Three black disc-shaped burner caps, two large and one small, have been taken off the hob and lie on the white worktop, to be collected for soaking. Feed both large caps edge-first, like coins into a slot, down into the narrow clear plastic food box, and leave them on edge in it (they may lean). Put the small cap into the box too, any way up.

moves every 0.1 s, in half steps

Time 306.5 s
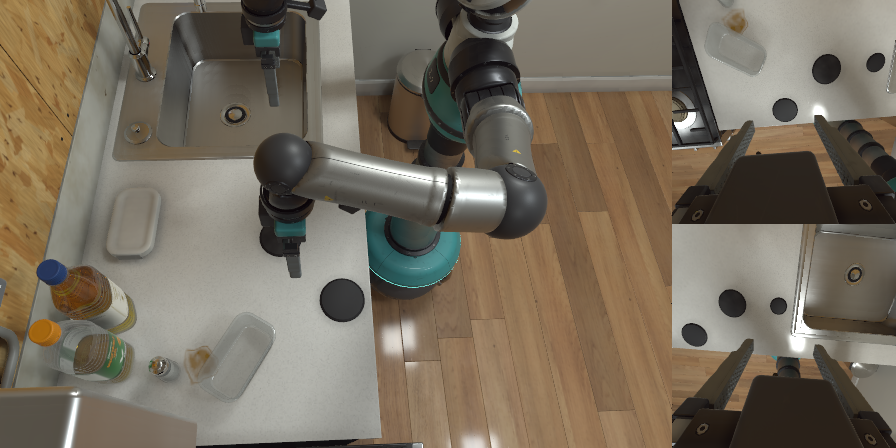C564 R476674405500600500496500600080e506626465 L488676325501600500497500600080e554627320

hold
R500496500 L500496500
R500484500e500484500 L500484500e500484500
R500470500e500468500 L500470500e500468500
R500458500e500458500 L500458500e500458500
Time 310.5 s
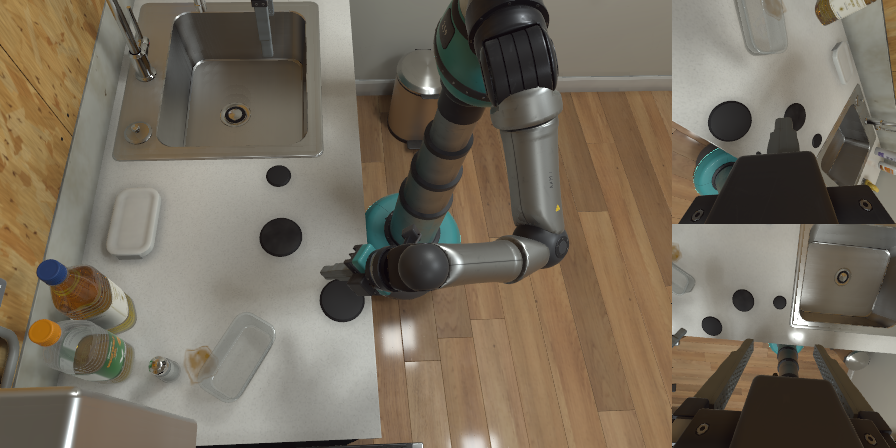C564 R476644405500600500496500600080e506596465 L500708325442577524436437544000e591686332

L521604501517470516500
L519602501519470516500
L518600499518470514500
L515584500513474511500
L513558501508482506500
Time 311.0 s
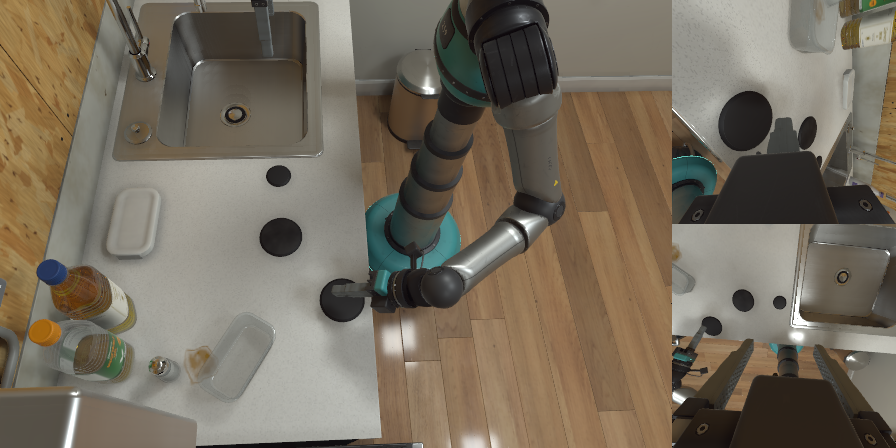C564 R476644405500600500496500600080e506596465 L505733325427566518437425517000e600698357

L506532500505490503500
L502512499
L500502500
hold
hold
L499510502
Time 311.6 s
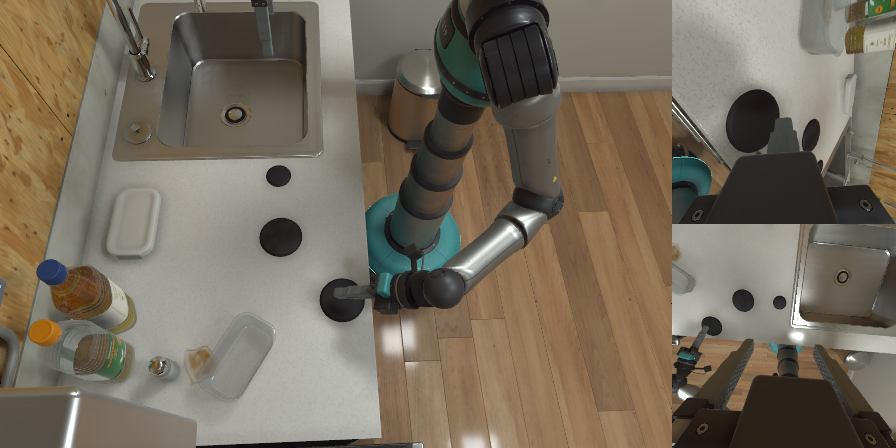C564 R476644405500600500496500600080e506596465 L506736325426565517437424514000e600699360

L499522504
L499530504
L499532502
L498526501501500502500
L501516498501496502500
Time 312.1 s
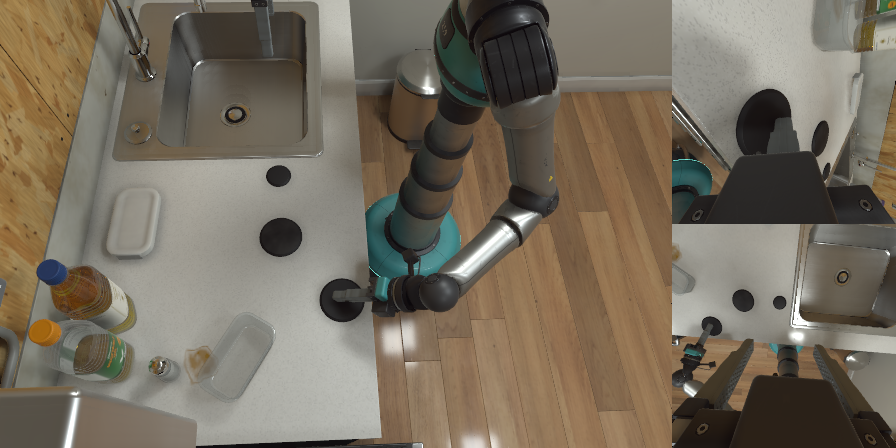C564 R476644405500600500496500600080e506596465 L505743326425564517438423514000e599700362

L507508488499488504500
L517508477500480508500
L521508470499474513500
L524508465500470515500
L527508460500466515500
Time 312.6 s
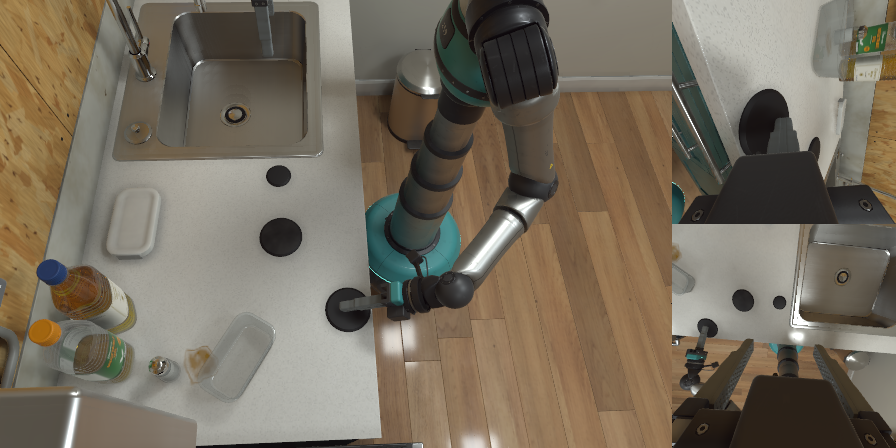C564 R476644406500600500496500600080e506596465 L509742319416554500446416501000e601701371

L529508455499466513500
L537506445499468513500
L541506437499470511500
L535506445500476508500
L527506460501484504500
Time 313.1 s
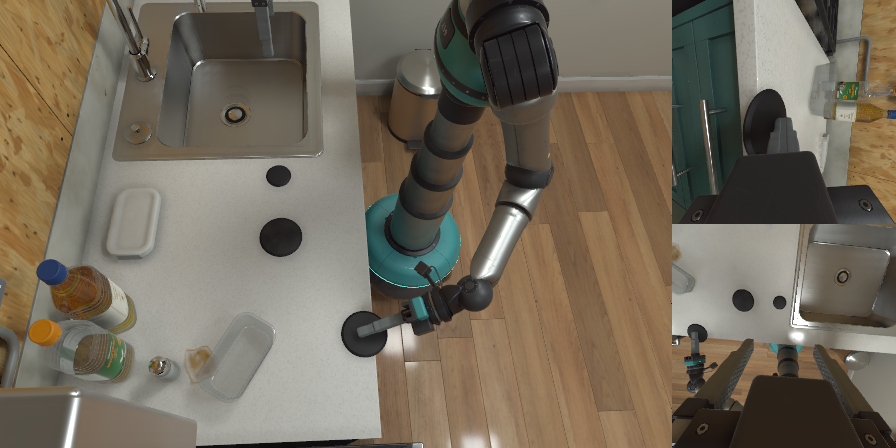C564 R476644406500600500496500600080e506596465 L518742306413543478458410489000e600702377

L515506477500492500500
L508506490
hold
hold
L504498499
L506488498
